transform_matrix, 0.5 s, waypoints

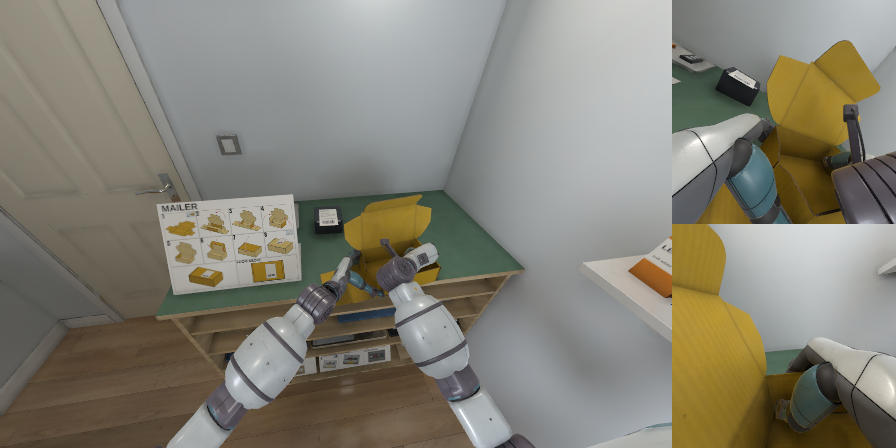R 691 -428 916, 70 -28 -65, -10 -95 31, 7, tips 22 45 151, 30 72 154, 6 72 153. L 623 -229 913, 5 -91 -41, -100 -4 -1, 119, tips 22 26 145, 30 -144 142, 6 -141 148. Base. Camera 150 -15 1529, 77 -14 -62, -18 -98 0
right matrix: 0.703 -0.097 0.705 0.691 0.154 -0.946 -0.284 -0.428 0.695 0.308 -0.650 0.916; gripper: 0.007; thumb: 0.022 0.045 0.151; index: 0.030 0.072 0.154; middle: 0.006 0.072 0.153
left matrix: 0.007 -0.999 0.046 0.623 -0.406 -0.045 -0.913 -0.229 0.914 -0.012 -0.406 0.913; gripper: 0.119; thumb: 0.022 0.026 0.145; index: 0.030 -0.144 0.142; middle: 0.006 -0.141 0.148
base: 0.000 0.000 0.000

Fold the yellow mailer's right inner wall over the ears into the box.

right matrix: 0.689 -0.086 0.720 0.692 0.172 -0.945 -0.277 -0.428 0.704 0.315 -0.636 0.905; gripper: 0.000; thumb: 0.023 0.050 0.150; index: 0.030 0.061 0.150; middle: 0.007 0.068 0.152
left matrix: 0.011 -0.999 0.038 0.623 -0.408 -0.039 -0.912 -0.230 0.913 -0.006 -0.409 0.911; thumb: 0.022 0.008 0.151; index: 0.030 -0.137 0.145; middle: 0.005 -0.133 0.150
